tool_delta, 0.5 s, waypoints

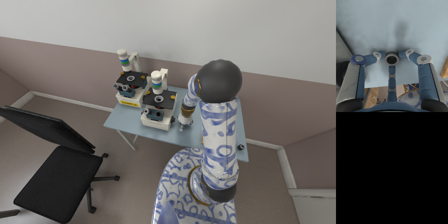R 108 700 362, -1 100 0, 58 0 -81, 37, tips 0 -26 147, 23 13 147, -23 13 146. Base. Camera 717, 0 83 56, 100 0 0

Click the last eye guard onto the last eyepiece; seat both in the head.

R500500500500500500477t500513496i485492494m514491494 B500500500
